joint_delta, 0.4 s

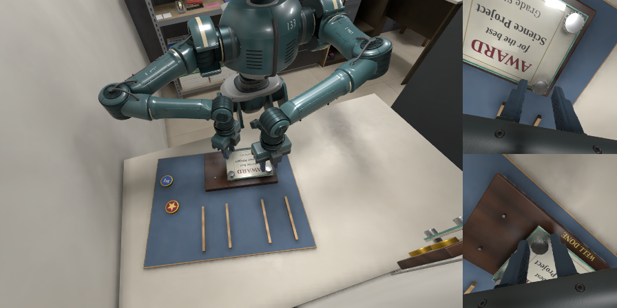R joints 82 65 -96 138 -102 84 -149, 300 -223 67, 0 0 -100, -67 74 0, 30. L joints 96 -7 -106 78 -80 76 -97, 413 -113 82, 0 0 -100, -2 100 0, 35. Torso joints 357. Base. Camera 757 -296 685, -58 10 -81, 28 96 -8

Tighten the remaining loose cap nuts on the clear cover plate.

R505500502501506502335500 L488498491497490490501500 B500500500
